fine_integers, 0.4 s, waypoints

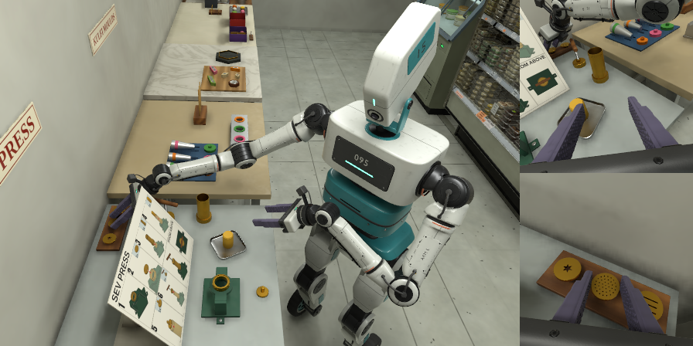R 684 -619 43, 69 -29 -67, -38 -92 0, 45. L 319 -215 145, 22 -82 -52, -97 -26 -1, 70. Base. Camera 999 428 1103, -55 -54 -63, -73 68 5
68396,-61854,4337,26795,-5319,11943,4516,31939,-21492,14533,18375,-14217,10349,6953,0,0,0

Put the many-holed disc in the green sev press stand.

59029,-55156,14943,26799,-5321,11953,4258,31937,-21501,14575,18373,-14219,10355,6952,-11,-1,0
